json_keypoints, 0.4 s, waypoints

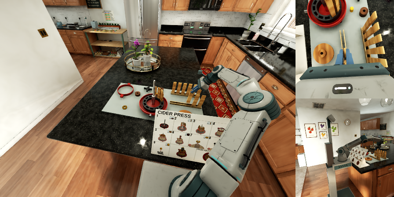R 700 -65 178, 5 52 -85, 100 -8 1, 8. Base. Head 11 44. Camera 4 165 714, 71 14 -69, 19 -98 0
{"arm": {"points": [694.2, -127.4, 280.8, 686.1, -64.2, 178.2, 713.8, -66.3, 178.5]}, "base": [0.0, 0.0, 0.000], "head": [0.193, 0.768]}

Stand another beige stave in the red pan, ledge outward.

{"arm": {"points": [689.4, -45.7, 331.2, 712.9, 12.7, 228.6, 730.1, 2.6, 228.7]}, "head": [0.186, 0.764]}
